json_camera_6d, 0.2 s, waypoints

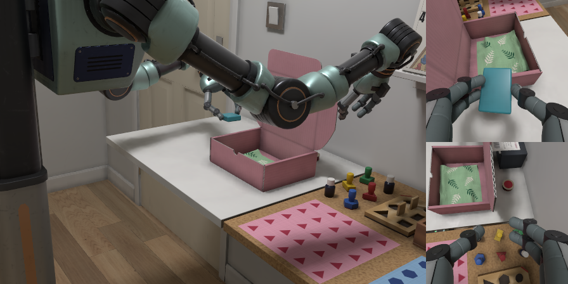R 345 -75 1213, -21 60 77, 86 -26 44, 34, tips 0 -26 146, 12 25 146, -12 25 147. L 47 -88 1484, 40 86 -32, -89 28 -36, 37, tips 0 27 145, 12 -24 146, -12 -29 146. Base. Camera 561, 3 -94 -35
{"right": {"position": [0.345, -0.075, 1.213], "rotation": [-0.462, -0.754, 0.467, 0.862, -0.258, 0.436], "gripper": 0.034, "thumb": [0.000, -0.026, 0.146], "index": [0.012, 0.025, 0.146], "middle": [-0.012, 0.025, 0.147]}, "left": {"position": [0.047, -0.088, 1.484], "rotation": [0.219, -0.430, -0.876, -0.890, 0.279, -0.360], "gripper": 0.037, "thumb": [0.000, 0.027, 0.145], "index": [0.012, -0.024, 0.146], "middle": [-0.012, -0.029, 0.146]}, "base": [0.000, 0.000, 0.000]}

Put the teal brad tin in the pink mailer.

{"right": {"position": [0.346, -0.075, 1.213], "rotation": [-0.461, -0.755, 0.466, 0.862, -0.257, 0.436], "gripper": 0.034, "thumb": [0.000, -0.026, 0.146], "index": [0.012, 0.026, 0.146], "middle": [-0.012, 0.025, 0.146]}, "left": {"position": [0.063, -0.086, 1.440], "rotation": [0.242, -0.479, -0.844, -0.898, 0.220, -0.382], "gripper": 0.022, "thumb": [0.000, 0.011, 0.140], "index": [0.012, -0.013, 0.143], "middle": [-0.012, -0.013, 0.143]}, "base": [0.000, 0.000, 0.000]}
